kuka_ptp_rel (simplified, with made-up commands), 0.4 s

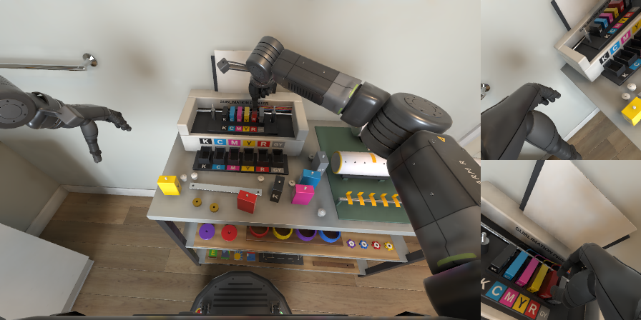R joints 86 14 -80 69 51 -76 59, 641 -47 167, 0 0 -100, 100 -7 0, 8, tips 15 30 124, 15 62 125, 6 44 74, -10 40 66, -21 39 59. L joints 42 74 -27 118 72 -74 22, 438 342 193, 0 0 -100, -97 25 0, 96, tips 15 12 123, 21 -106 124, 4 -106 125, -13 -107 122, -28 -104 102. Torso joints 318. Base. Head 0 50. Camera 81 2 563, 62 0 -78, 0 -100 0

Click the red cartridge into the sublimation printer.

R: PTP_REL {A1 -0.34, A2 0.01, A3 -0.10, A4 -0.02, A5 -0.26, A6 0.28, A7 0.12}
R: GRIP(0.0)
R: SET_thumb({thumb_x 1.0, thumb_y 11.1, thumb_z -2.9})
R: SET_index({index_x 1.2, index_y -6.7, index_z -2.8})
R: SET_middle({middle_x 0.1, middle_y -0.5, middle_z -1.3})
R: SET_ring({ring_x -0.6, ring_y 0.0, ring_z -1.4})
R: SET_little({little_x 0.8, little_y 0.1, little_z -0.9})
